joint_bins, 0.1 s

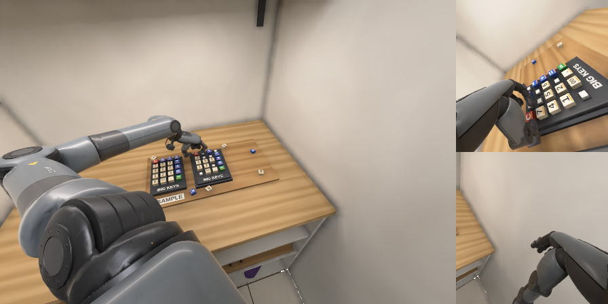R joints 95 68 -53 136 85 -98 89, 451 -53 408, 0 0 -100, 100 -1 0, 96, tips 17 -13 122, 29 106 123, 6 107 125, -18 107 121. L joints -46 71 30 101 96 -42 -32, 375 617 60, 5 4 -100, -98 18 -4, 14, tips 16 -25 107, 26 -67 109, 6 -44 65, -14 -43 57. Torso joints 665. Base. Head 50 42. Camera 105 65 607, 48 57 -67, 76 -65 0

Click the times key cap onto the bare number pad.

128 128 128 127 128 128 128 255 128 128 128 128 128 128 128 128 128 128 128 128 121 106 131 153 95 125 146 40 129 129 129 128 128 128 128 128 129 128 128 129 128 128 128 128 128 128
